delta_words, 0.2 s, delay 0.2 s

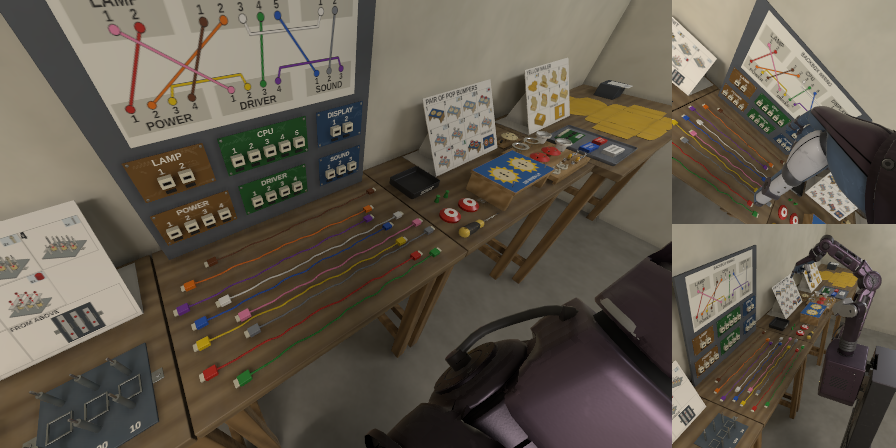R 55 -7 332, 0 100 0, -59 0 81, 61, tips 13 -11 103, 13 89 104, 5 37 64, -9 33 58, -18 32 52. Base. Head -36 44. Camera 1494, 0 69 72, 100 0 0

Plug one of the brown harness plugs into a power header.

R down 16 away 16 tipnear 1 tipleft 1t500500500i501500500m500500499r500501498l500500498
